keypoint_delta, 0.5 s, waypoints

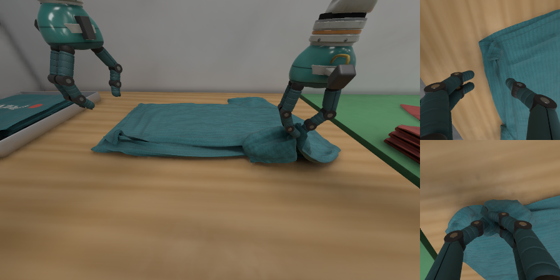R 182 158 266, 1 100 1, -98 1 20, 0, tips 0 -9 146, 12 4 146, -12 6 147. L -238 107 322, -1 100 1, 37 0 93, 55, tips 0 36 145, 12 -35 147, -12 -36 146. Base. Head -14 35. Camera 260, 0 57 82, 100 0 0

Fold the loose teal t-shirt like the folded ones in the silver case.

R501489477500501499500501499t500532479i500475486m500474485 L500500500502500504498500496t500500500i500500500m500500500
